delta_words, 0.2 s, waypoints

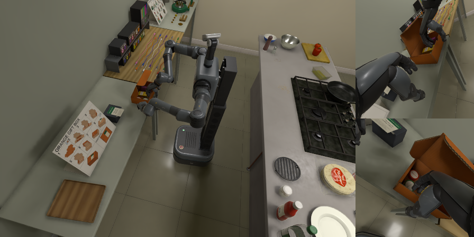R -129 1210 1207, 13 99 -4, -96 14 24, 52, tips 17 15 124, 27 81 125, 6 84 124, -16 85 121. L -174 1179 1002, -9 97 20, 49 22 -85, 58, tips 17 -9 124, 27 -83 125, 6 -85 125, -16 -84 121. Base. Camera 2161, 6 78 62, 100 -7 0

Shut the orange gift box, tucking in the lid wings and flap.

R right 7 up 21 away 4 tipnear 2 ccw 1 tipleft 1 close 18t500507500i499491500m500488500r501488500 L left 17 up 4 away 18 tipnear 1 ccw 11 tipright 2 close 20t500489500i499511500m500512500r501512500 B500500500
